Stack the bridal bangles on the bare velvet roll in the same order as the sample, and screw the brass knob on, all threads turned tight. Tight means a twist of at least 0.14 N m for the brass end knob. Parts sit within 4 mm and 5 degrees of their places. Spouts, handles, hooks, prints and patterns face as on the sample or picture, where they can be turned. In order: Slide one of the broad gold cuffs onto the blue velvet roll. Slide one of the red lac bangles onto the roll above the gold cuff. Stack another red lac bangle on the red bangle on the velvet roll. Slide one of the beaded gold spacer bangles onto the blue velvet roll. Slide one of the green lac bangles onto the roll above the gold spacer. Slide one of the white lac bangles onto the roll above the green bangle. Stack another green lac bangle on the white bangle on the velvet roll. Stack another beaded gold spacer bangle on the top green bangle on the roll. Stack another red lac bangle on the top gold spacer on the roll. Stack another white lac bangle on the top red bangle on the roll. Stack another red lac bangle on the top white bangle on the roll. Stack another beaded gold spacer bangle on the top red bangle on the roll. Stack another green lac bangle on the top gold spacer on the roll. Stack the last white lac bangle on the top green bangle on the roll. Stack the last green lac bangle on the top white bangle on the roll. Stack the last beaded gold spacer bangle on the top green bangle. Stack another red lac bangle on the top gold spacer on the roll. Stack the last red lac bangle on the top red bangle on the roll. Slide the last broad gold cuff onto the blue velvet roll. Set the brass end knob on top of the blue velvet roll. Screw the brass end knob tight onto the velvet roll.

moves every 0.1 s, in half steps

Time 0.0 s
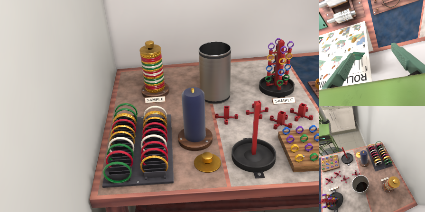C535 R681613530500600500400500502104e659508424

hold
R480498497502504499500
R450494492504510499500
R424488490507518498500
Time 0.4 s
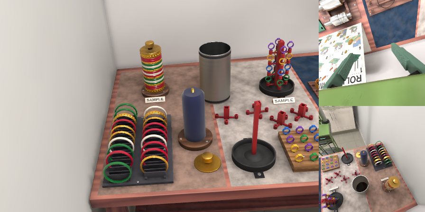C535 R674612528501600502400501507104e656506422

R412488489510524494500
R404490489510528494500
R402490488512528495500
R404492489512528495500
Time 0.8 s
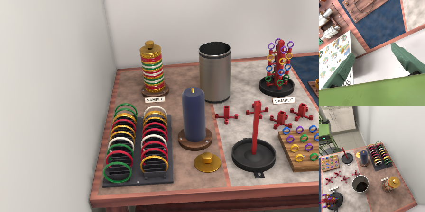C535 R653610526507599510404504528104e643499416

R404490489512530495500
R403492491512530495500
R403496491512528495500
R403494491512528495500
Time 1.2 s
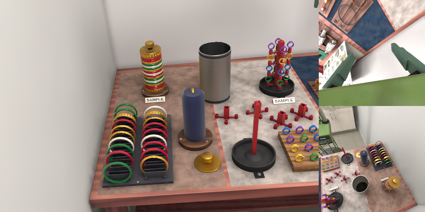C535 R632609524514598516413504549104e630494411

R405494491512530495500
R405498491512530495500
R403498491512528495500
R403498491512528495500
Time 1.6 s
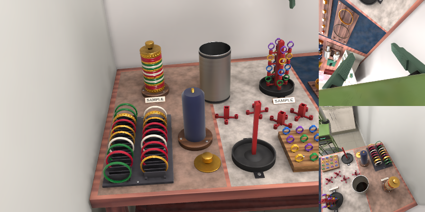C535 R610608522522595521426502567104e617493408

R405498491512530495500
R415498493510526494500
R429500495507518496500
R456502495504512499500
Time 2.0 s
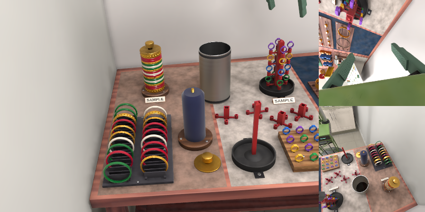C535 R593608520530593523439500579104e604494408

R482500498
R498498500500500500500
hold
hold
B500499503
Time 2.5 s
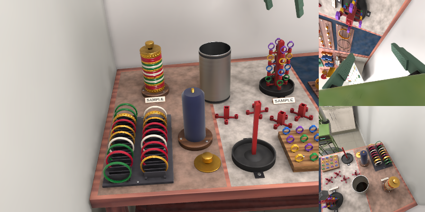C535 R592608520530593523440500580104e603495408

B500495510
B500491521
B500486532
B500482541
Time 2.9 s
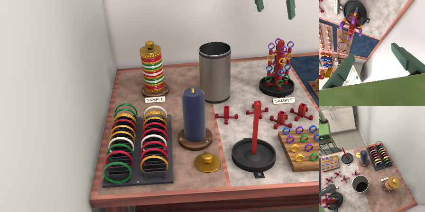C535 R582608517528593524435500576104e599495405

B499478550
B498475558
B497473565
B495471570
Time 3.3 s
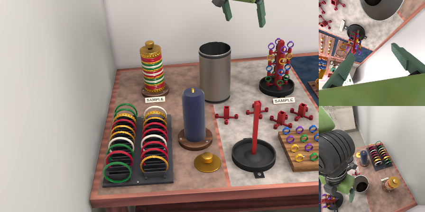C535 R554608504524593529423500564104e590495397

R500500500 B493470574
B491470577
B490471578
B489472579
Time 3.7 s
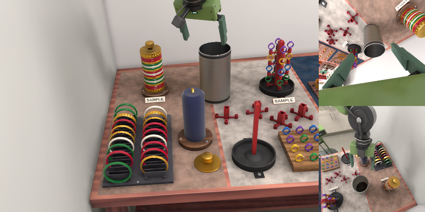C535 R520608476517593534410500544104e580495381

B487474577
B486477575
B487480570
B488483565
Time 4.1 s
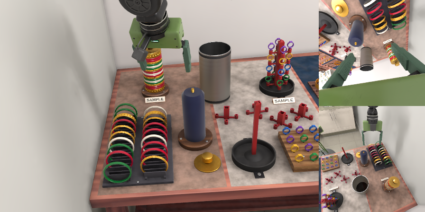C535 R492607438508593537403500523104e573495359

B488486558
B490489550
B492491541
B493494532
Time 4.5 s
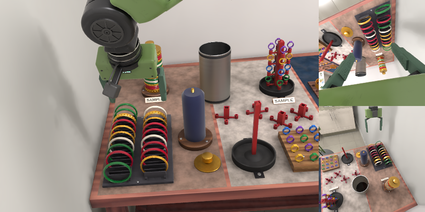C535 R478608408503593538400500507104e569495342

B495496522
B498498512
hold
hold
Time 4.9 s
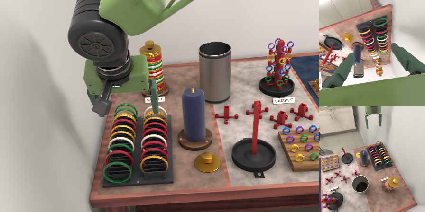C535 R474608399501593538400500503104e569495337

hold
hold
hold
R495504521500500500475
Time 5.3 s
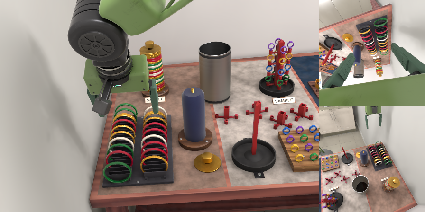C535 R474608399501593537400500503104e569495337

R489510545
R483520570
R479524585498500500500
R475528593
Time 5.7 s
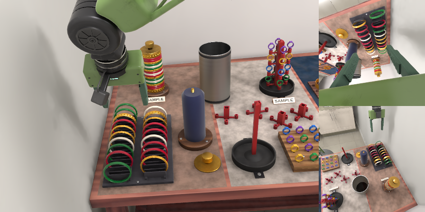C535 R471611413501593537400500503079e564501346

R475532593
R476534589500498502500
R478540589
R479546585500498500500
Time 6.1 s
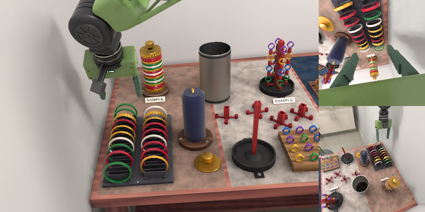C535 R466619433501593536400500502079e558513359

R478554581
R480562573500500500500
R482568566500500502500
R485578552
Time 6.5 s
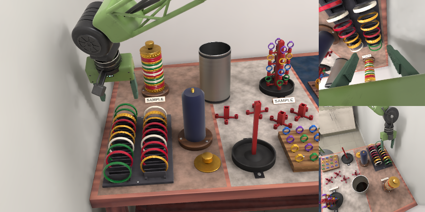C535 R462630448501594535400500502079e551528371

R490584539500498500500
R495576519
R497558505
R498528500500500502500
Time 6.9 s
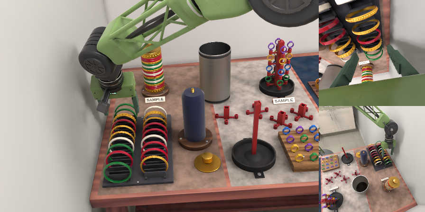C535 R460648455501594535400500501079e547538376

hold
hold
hold
R502528500
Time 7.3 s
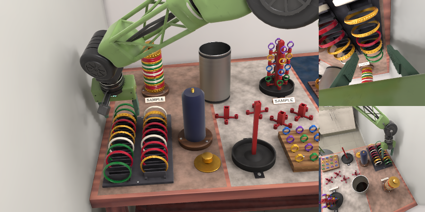C535 R460649454500594534400500501079e547538376

R502552500
R500558502
R500540500
R500522500
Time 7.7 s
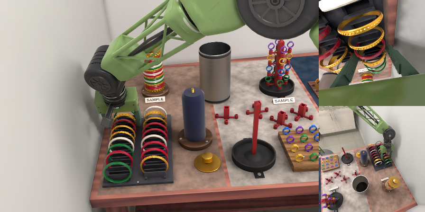C535 R460660455500594534400500501079e544543378

R500508500
hold
hold
R500500500500500498487
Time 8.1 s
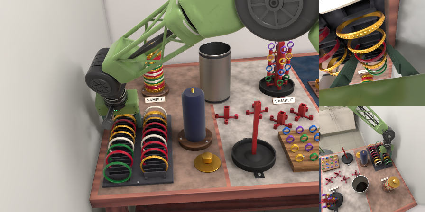C535 R460661455500594534400500501079e544544378

hold
hold
R500500500
R500498500
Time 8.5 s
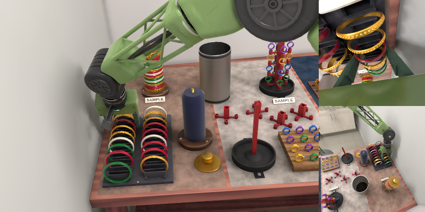C535 R460661455501594535400501501069e544544378

R500486500
R500472500500500500496
R500456500
R500448500498502501500
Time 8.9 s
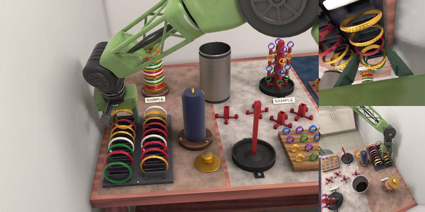C535 R460655455501594535400501501069e545541377

R498446500495506505500
R498450500491510510500
R499454498484516517500
R500454498478520521500
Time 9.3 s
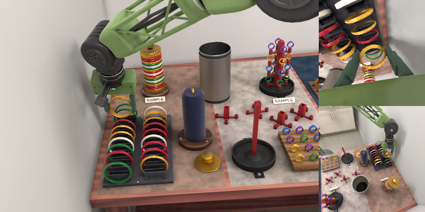C535 R459644454496596528401493509069e550536378

R502452499478522523500
R505452497478522523500
R509454496478522523500
R514456495476522523500
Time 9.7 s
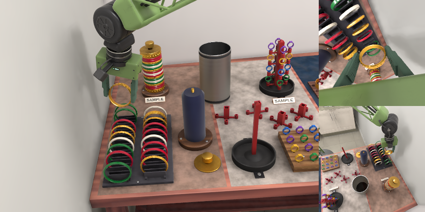C535 R460635454484598515405481525069e558529381

R520458493476522523500
R524462494478522523500
R529464491478522523500
R531468491478522523500
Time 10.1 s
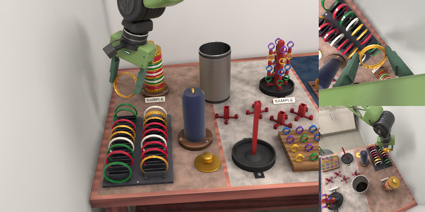C535 R466625452467594501417470548069e568519383

R535474490478522523500
R537476491478522521500
R540480489476522521500
R540484489476522523500
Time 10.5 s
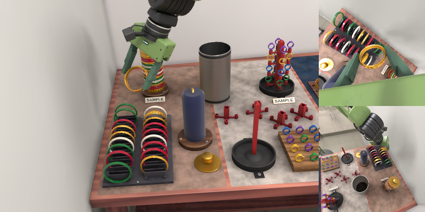C535 R474620450451587493433467566069e579511384

R542486490478522523500
R544488490478522523500
R544492490478522523500
R543494492478522523500
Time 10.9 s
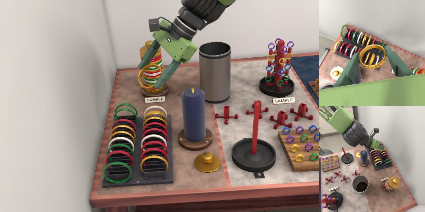C535 R483617448434575489451469582069e589504385

R542496490478520521500
R542498490478522521500
R542500490476522523500
R544502490476522523500
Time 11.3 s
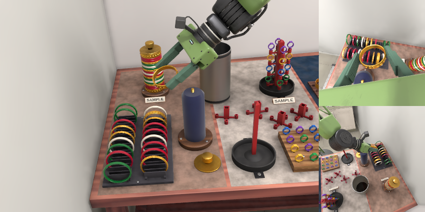C535 R492616445421560490471477593069e597500386

R545506493478522523500
R544504490478522523500
R543508492478522523500
R541510492478520521500
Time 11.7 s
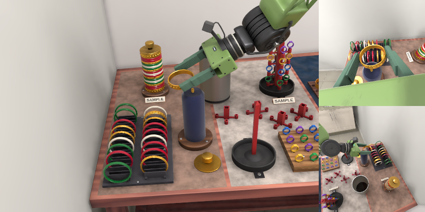C535 R502618443410544496491490599069e602499389

R535510492483516518500
R526508494488512514500
R513506497492506506500
R502502499498502501500
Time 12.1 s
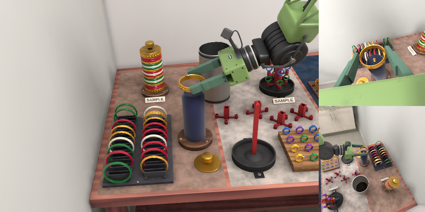C535 R508620442406535501500499600069e604500391

hold
R500500500
R500504500
R500522500
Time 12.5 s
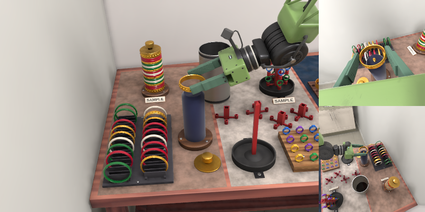C535 R508620442406535501501500600069e604500391

R500546502
R500570502
R500584500
R500596500
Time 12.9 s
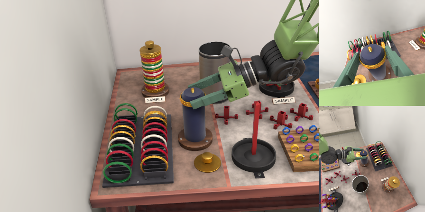C535 R508634442406535501501500600069e598509399

R500602500
R500602500
R500596500
R500574500
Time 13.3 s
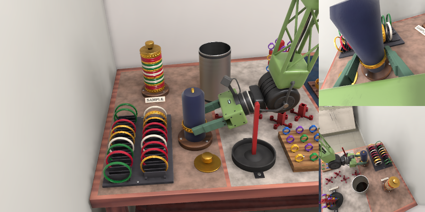C535 R508656442406535501501500600069e591525410

R500548500
R502520500
hold
R500500500
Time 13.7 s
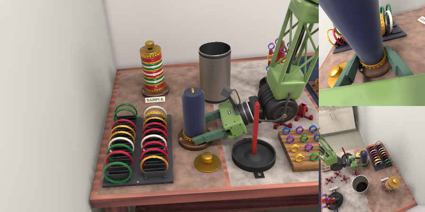C535 R508662443406535501501500600069e589530413

hold
R500500500500500500511
hold
hold
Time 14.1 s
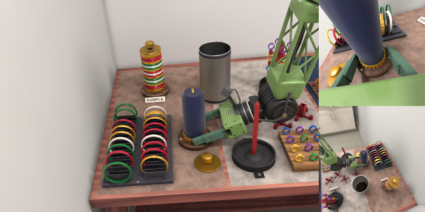C535 R508662443406534501501500600077e589530413

hold
R498498500
R498478500
R500452500
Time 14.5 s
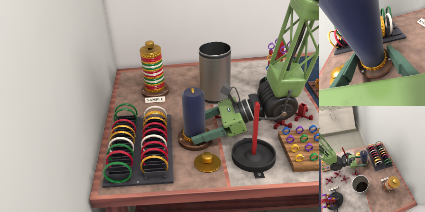C535 R508659443406535501501500600080e589529412

R500424498
R500410500
R500418498505496495500
R500434500511490490500
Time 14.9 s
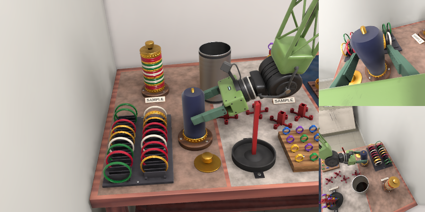C535 R508643442407536500500498600080e595515403

R498442500514484483500
R500440498520480478500
R500436498522478477500
R499438498522476477500
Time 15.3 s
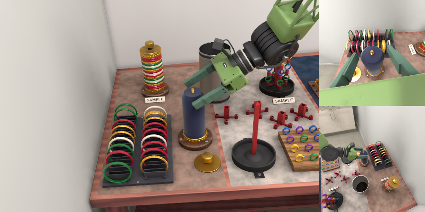C535 R508629442413550494484485598080e601503393

R490442491522476477500
R479448485522478477500
R466456479522478479500
R457466475522478479500
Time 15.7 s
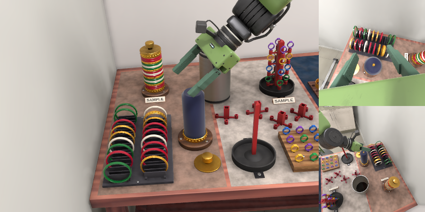C535 R504618439425565489464474590080e602495382

R451476473522478477500
R448482469522478477500
R446492470522478477500
R446498470522478477500
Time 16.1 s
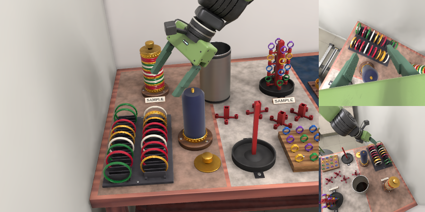C535 R491614432442581490442467575080e595493374

R446502468522478477500
R448508469522478477500
R448512469522478479500
R448518471522478479500
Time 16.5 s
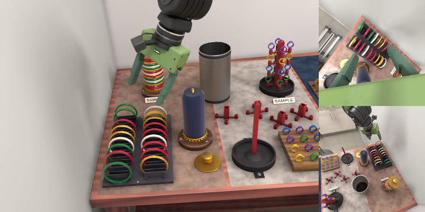C535 R481615426456589495427467560080e584496367

R449522471522476477500
R451528472522476477500
R455532474524478477500
R457538475524478477500
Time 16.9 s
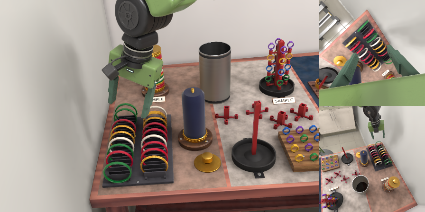C535 R469622419474596506411474538080e572503362

R460544478522478477500
R466550481522478479500
R469552484522478479500
R477556486522478477500
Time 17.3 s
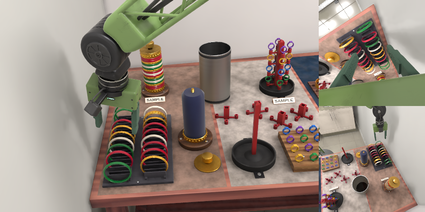C535 R462633415489598519403485519080e559512357

R482560489524478477500
R489562493522478479500
R495562497517482482500
R498560500514488487500
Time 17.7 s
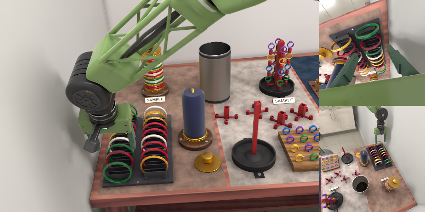C535 R459647414500595532400499503080e548521354

R500560500508494494500
R502560500
R502554500
R500542500
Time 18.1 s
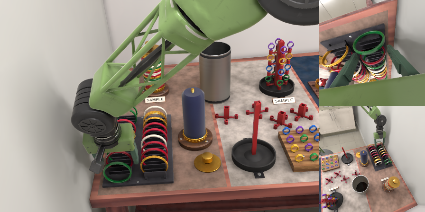C535 R460659414501594534400500501080e543528354

R500520500
R500508500
hold
R500500500
R500500500500500500486
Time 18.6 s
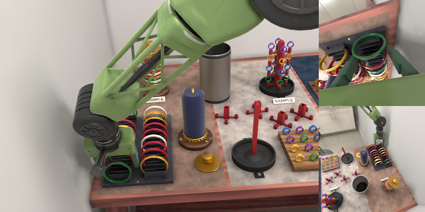C535 R459661414501594534400500501080e542529355

hold
R500500500
hold
R500498500
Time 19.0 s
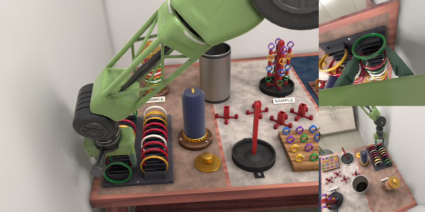C535 R459661414500594534400500501069e542529355

R500486500
R500472500500500500496
R500456500
R500446500
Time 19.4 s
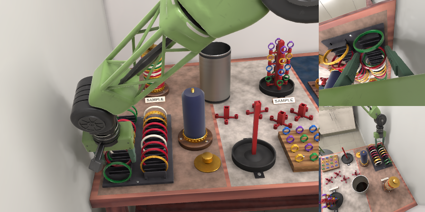C535 R459655414501594534400500501069e544526354

R500442500495504505500
R498446500487510509500
R500448500480514514500
R500446498475518519500
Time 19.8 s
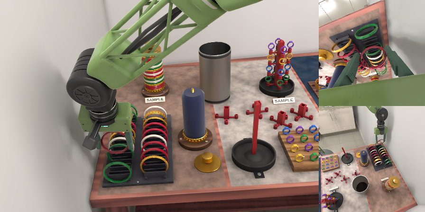C535 R459643414496596526400494508069e550520355

R504446501474520520500
R509448506474520522500
R517450508472520522500
R524454512472520520500
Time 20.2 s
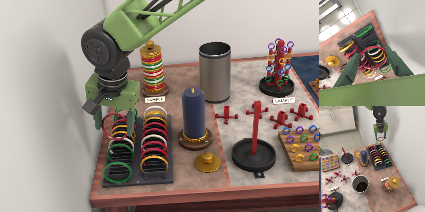C535 R461631415483598508405482526069e559512360

R527460515472520520500
R533464518474520520500
R536468521474520520500
R538474520472520520500
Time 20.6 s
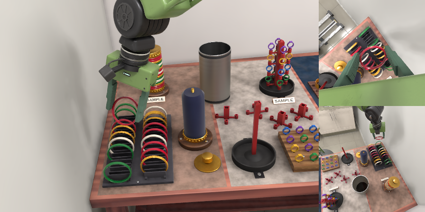C535 R468623418469595493414475544069e571506366

R540478522472520522500
R543482525474520522500
R543486525474520520500
R543488525472520520500
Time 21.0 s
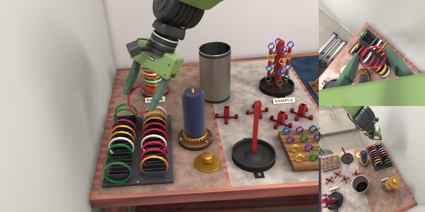C535 R477619424452585481427472562069e582501373

R543490525472520520500
R545494526474520520500
R545496526474520520500
R545498528474520520500
